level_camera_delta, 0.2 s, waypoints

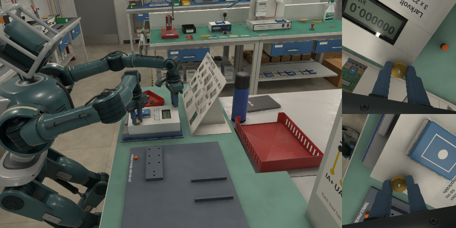R -182 615 1002, 0 100 0, 69 0 72, 23. L -10 615 1153, 1 100 0, -36 0 93, 23. Base. Camera 710, -2 51 86, 100 5 0

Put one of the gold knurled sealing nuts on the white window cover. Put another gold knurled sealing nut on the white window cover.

R502502501500535500477 L500501499500534501477 B500500500
